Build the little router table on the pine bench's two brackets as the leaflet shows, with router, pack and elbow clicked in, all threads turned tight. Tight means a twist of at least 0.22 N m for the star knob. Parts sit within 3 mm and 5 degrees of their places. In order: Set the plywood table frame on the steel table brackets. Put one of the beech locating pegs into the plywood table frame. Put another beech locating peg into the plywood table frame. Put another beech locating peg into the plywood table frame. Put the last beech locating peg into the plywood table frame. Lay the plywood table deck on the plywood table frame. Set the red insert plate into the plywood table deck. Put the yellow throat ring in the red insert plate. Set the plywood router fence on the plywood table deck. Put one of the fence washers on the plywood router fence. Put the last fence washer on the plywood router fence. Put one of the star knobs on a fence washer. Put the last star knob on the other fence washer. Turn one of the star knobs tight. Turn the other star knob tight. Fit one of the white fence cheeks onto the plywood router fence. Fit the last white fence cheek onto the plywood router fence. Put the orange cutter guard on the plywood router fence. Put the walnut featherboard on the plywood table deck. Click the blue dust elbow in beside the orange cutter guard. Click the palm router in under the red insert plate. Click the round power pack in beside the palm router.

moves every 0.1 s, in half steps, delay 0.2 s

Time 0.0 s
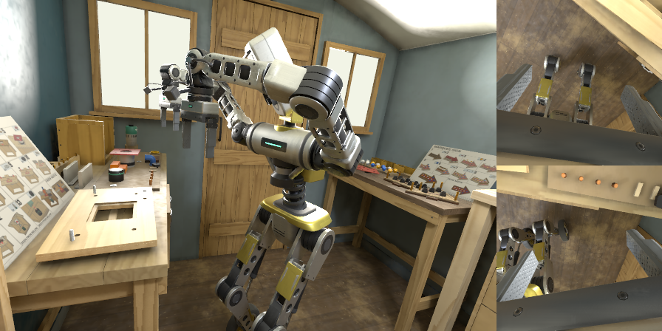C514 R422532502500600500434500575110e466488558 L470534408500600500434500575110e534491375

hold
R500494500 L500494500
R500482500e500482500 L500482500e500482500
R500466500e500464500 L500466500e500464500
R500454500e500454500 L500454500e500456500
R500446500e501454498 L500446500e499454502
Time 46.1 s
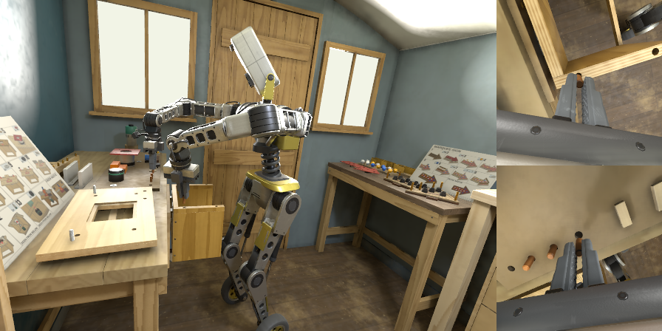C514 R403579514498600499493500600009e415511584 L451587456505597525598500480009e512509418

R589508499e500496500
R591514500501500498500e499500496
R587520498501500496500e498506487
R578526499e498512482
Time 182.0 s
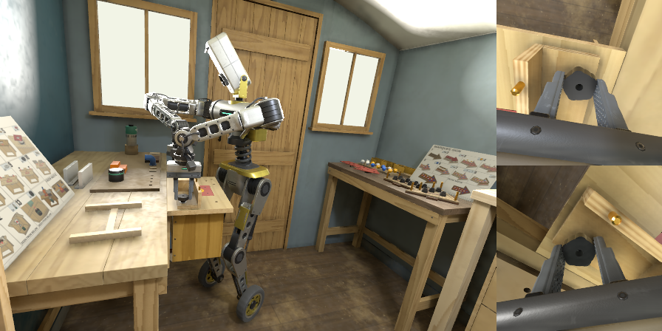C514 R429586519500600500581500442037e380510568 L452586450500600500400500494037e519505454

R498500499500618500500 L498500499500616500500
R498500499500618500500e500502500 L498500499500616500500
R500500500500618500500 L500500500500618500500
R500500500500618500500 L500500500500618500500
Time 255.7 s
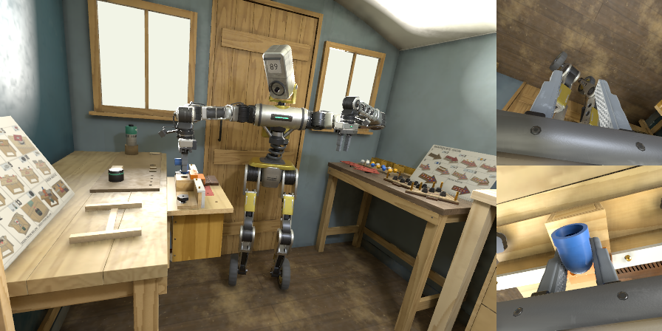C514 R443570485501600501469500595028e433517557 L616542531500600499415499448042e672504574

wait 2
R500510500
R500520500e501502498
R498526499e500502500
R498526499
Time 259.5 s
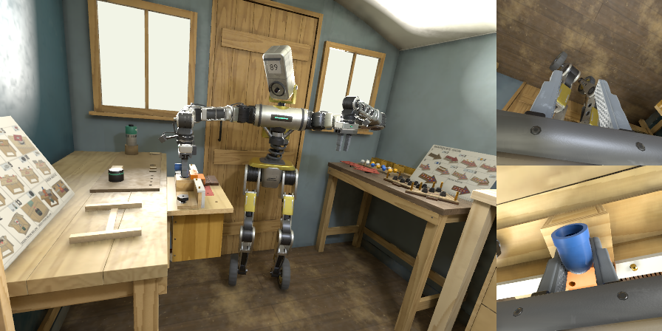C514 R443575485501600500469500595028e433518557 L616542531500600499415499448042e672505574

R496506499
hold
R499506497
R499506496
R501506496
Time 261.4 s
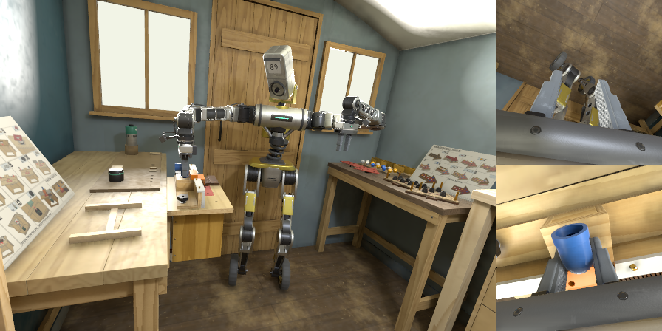C514 R443576485500600500469500595028e433518556 L616542532500600499415499448042e672505574

hold
R500532500
R500540500
R500546500
R499552502
hold
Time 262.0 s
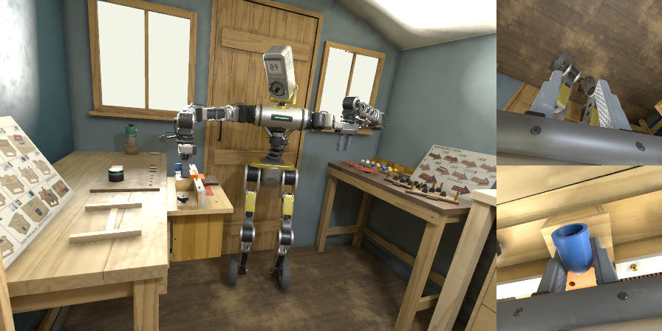C514 R443576485500600499470501595028e433518556 L617542532499600499415499448042e672505574

R500552500
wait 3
R500540500
R500530500
R500520500
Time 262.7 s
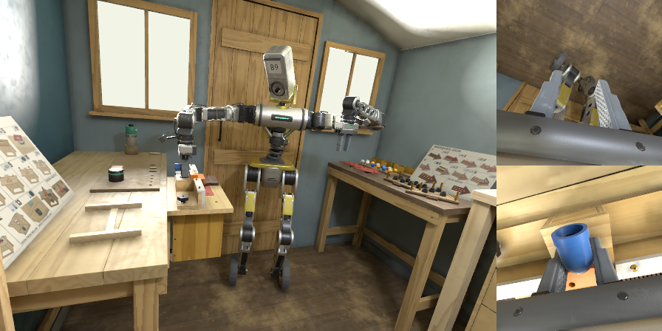C514 R443576485500600500470500595028e433519556 L617542532499600499415499448042e672505574

R500510500
R500504500
R500500500
R500498500e502488494
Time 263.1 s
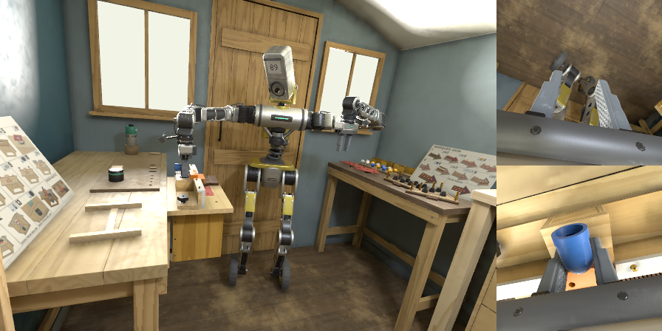C514 R443576485500600500470500595028e433519557 L616542531500600499415499448042e672505574

R500496500e502488494
Re503498499
hold
hold
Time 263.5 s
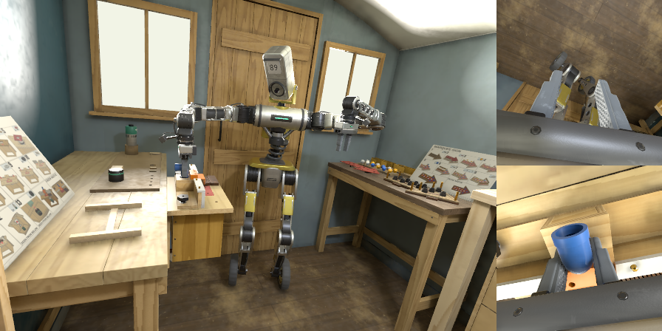C514 R443576485500600500469500595028e433518557 L616542531500600499415499448042e672505574

hold
R500496500503498499518
hold
hold
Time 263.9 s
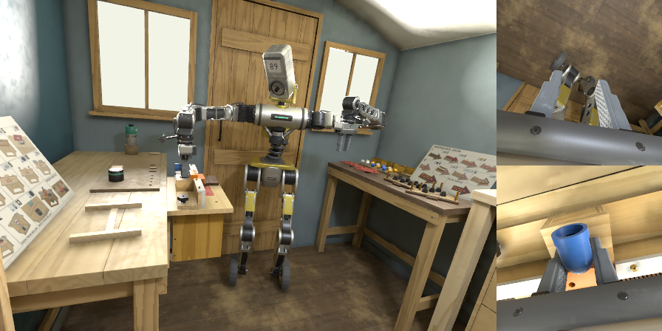C514 R443576485500600500469500595034e433518557 L616542531500600499415499448042e672504574

hold
R500496500
R500470500499500502500
R498440499
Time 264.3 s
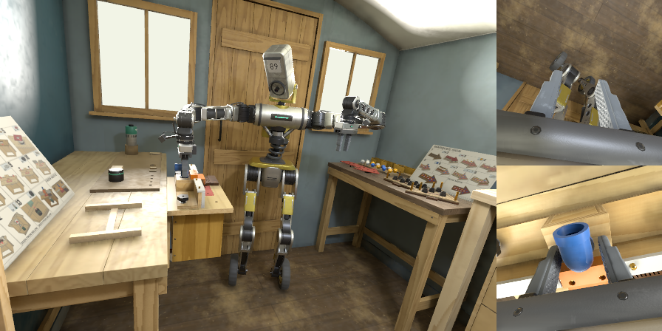C514 R443575485501600501469499595046e433517556 L616542531500600499415499448042e672504574

R485416499500494506500
R468410502504484514500
R435434516511472529500
R406470533518464540500
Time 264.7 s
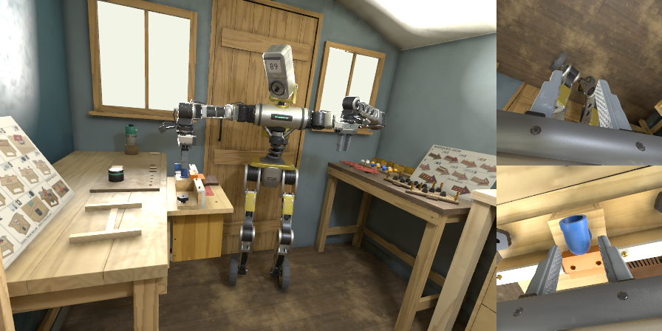C514 R441561485497600501466498594046e433512556 L616542531500600499415499448042e672504574

R394500550521464543500e480490527
R397518560524466542500e472498543
R405524569525468538500e469506547
R411526573528470537540e469512553
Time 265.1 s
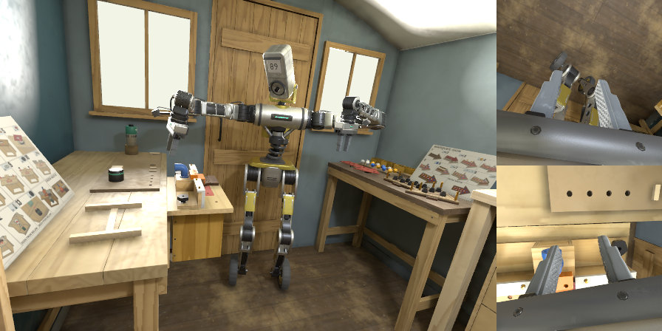C514 R421556493468594509447474581046e430509561 L616542531500600499415499448042e672504574

R416524579529470533540e471510554
R421524583531470532540e474510559
R425518584534472531516e475508561
R428514587538472530500
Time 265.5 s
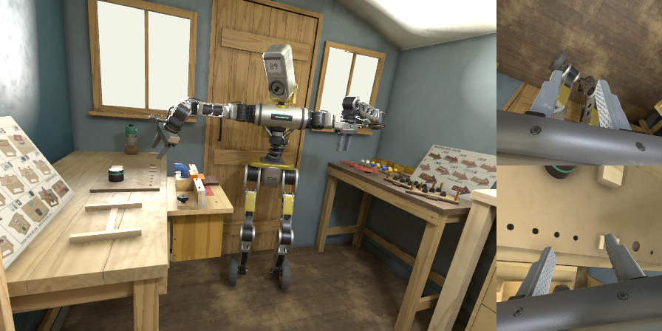C514 R400561512439577518441441555086e423512573 L616542531500600499415499448042e672504574

R431512590542470527500
R434510594546470526500
R436504594548472525500
R440502594551472524500
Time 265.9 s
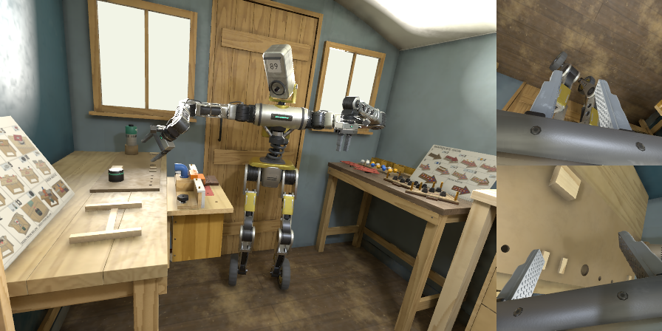C514 R387564529422559522446419525093e419514588 L616542531500600499415499448042e672504574

R446500596554470523500
R450496597556472521500
R455494594559474518500e505492578
R458492591562474517500e506490576
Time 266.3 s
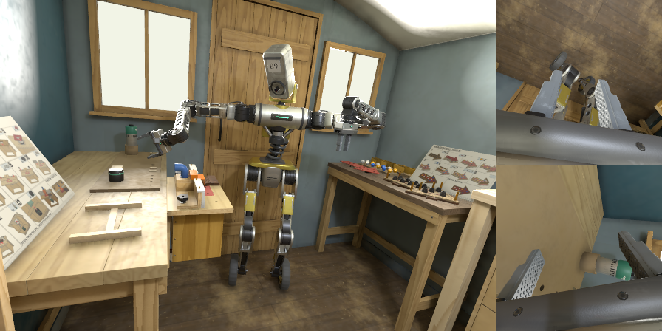C514 R374564550409535522461410481093e418513605 L616542531500600499415499448042e672504574

R461492588562474515500e512482570
R466492588563476513500e515474562
R468494588564478511500
R468496588562480511500
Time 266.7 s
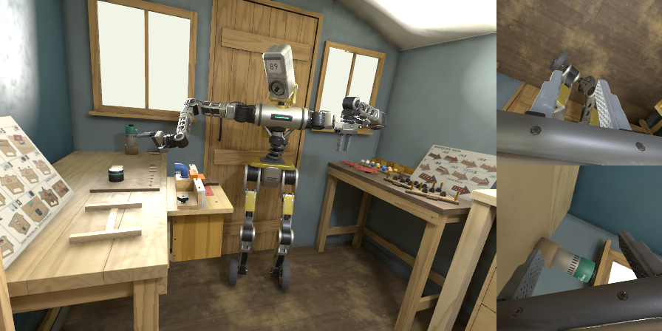C514 R365562572402513513482430431093e420509620 L616542531500600499415499448042e672504574

R467498590563482509500
R464498591563482507500
R458500591559484506500e514462520
R455502588551488505500
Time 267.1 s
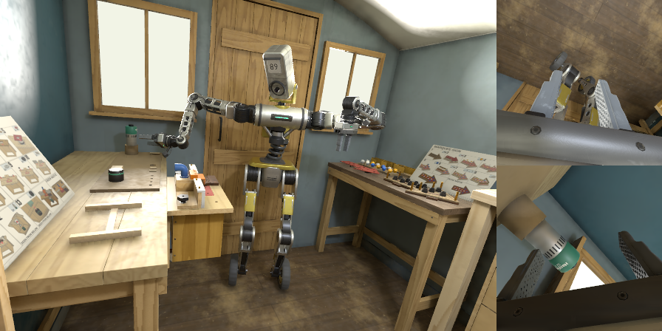C514 R358562589400503503496464407093e424500628 L616542531500600499415499448042e672504574

R458504572537492504500
R465504552523494501500
R480504527511498499500
hold
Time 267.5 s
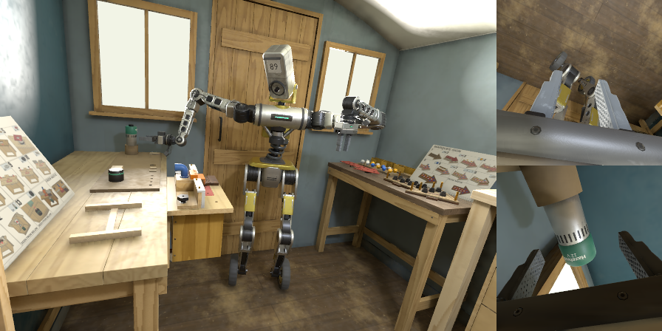C514 R349562606400500495505497400093e425496628 L616542531500600499415499448042e672504574

hold
hold
R479500495 L469496498500500500536
R457502490499500502500 L434492494
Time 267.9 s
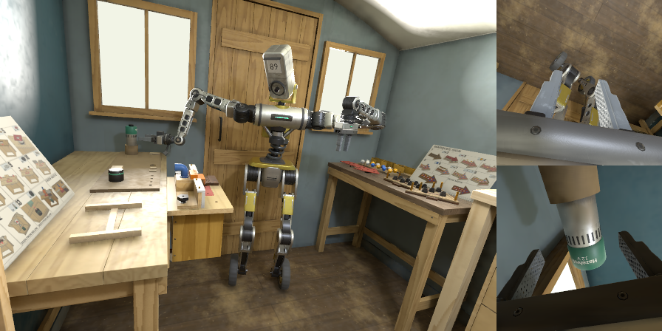C514 R348562608400500495505500400093e425496628 L616542531500600499415499448042e672504574

R451506489 L407488494
R456506493 L396486496
R458504498 L391486498e431466417
R458504498 L388486500e423464423
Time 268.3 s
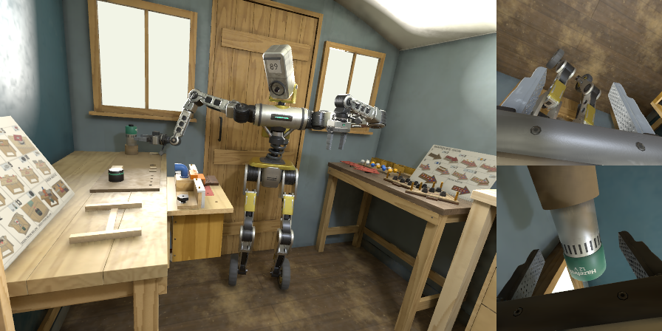C514 R339563607400499495505500400093e423499624 L601540530500600499415500448078e663500560

R458506498 L390486500e416468429
R463504498 L398488501e417474440
R478502497 L415490501e428478456
L436492501
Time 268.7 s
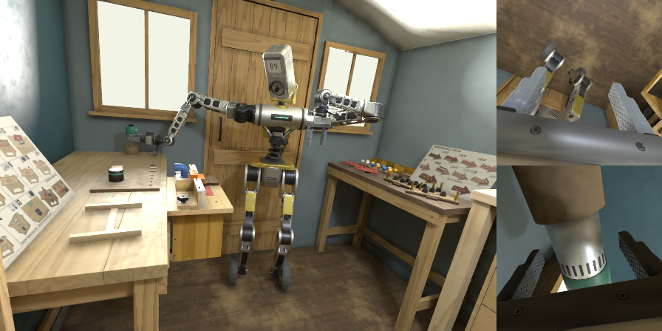C514 R330564606400499495505500400093e421503620 L577537530500600499415500448078e645493544

L466496501
hold
hold
R500500500500500500460
